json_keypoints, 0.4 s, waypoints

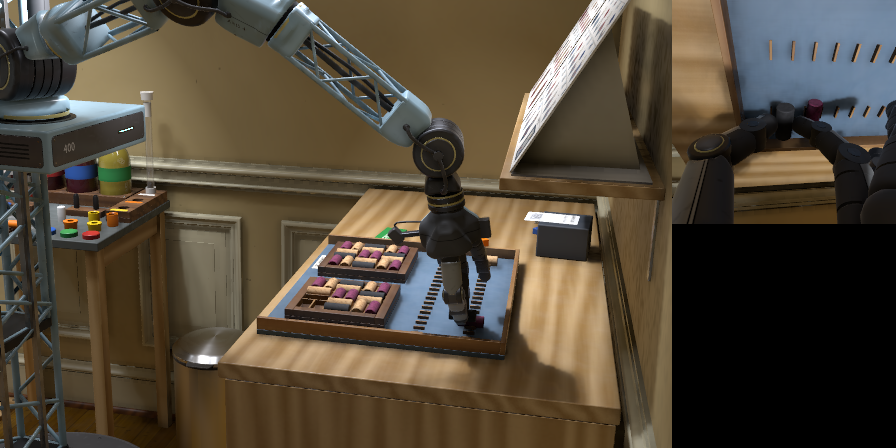R 927 -65 64, 16 11 -98, -8 99 9, 15, tips 0 -20 176, 30 114 165, 0 19 178, -30 115 165. Camera 1169 -1505 616, -30 92 -27, 95 31 1
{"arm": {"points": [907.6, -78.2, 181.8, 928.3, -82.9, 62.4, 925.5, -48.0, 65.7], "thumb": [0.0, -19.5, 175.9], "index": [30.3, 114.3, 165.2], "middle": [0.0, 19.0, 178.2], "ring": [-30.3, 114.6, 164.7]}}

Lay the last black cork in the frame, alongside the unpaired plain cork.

{"arm": {"points": [810.7, -65.3, 208.3, 822.6, -58.4, 88.6, 821.2, -38.0, 91.5], "thumb": [0.0, -16.4, 175.0], "index": [30.3, 110.3, 167.2], "middle": [0.0, 14.2, 176.9], "ring": [-30.3, 110.6, 167.7]}}
